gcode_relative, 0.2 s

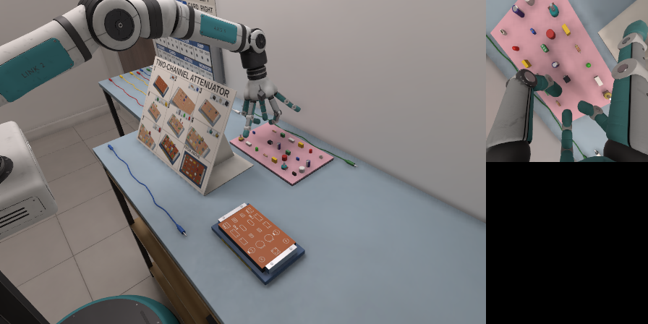R 784 -13 879, 0 -23 -97, 1 97 -23, 36, tips 0 -26 132, 110 -36 131, 15 21 132, -15 21 132, -110 -36 131. Base. Camera 202 -672 1403, 46 64 -61, 78 -63 -7

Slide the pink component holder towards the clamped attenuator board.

G91 G1 X0.0 Y0.0 Z0.0 A0.0 B0.0 C0.0 S36.0
M100 (thumb) 0.0 -1.1 1.0
M100 (middle) 0.0 -0.1 1.1
M100 (ring) 0.0 -0.1 1.1
